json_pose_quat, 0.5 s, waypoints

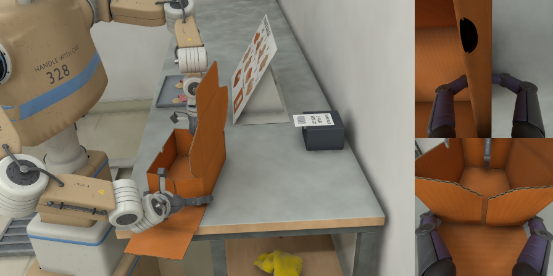R 391 -96 17, 0 88 -47, 100 1 2, 126, tips 0 -86 138, 0 84 139. L 393 119 7, 0 -2 -100, 0 100 -2, 5, tips 0 13 129, 0 -8 127. Base. Camera 761 -977 726, -26 83 -49, 96 25 -8
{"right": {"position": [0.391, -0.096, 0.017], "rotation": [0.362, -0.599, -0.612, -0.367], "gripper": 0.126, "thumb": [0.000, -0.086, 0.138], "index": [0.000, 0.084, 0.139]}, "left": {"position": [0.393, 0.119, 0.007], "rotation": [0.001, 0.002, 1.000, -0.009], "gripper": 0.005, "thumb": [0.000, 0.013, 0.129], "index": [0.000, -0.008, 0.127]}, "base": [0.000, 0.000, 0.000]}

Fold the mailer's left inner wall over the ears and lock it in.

{"right": {"position": [0.391, -0.096, 0.015], "rotation": [0.361, -0.597, -0.614, -0.369], "thumb": [0.000, -0.060, 0.148], "index": [0.000, 0.044, 0.150]}, "left": {"position": [0.391, 0.119, 0.003], "rotation": [-0.001, 0.003, 1.000, -0.009], "gripper": 0.000, "thumb": [0.000, -0.005, 0.119], "index": [0.000, 0.012, 0.114]}}
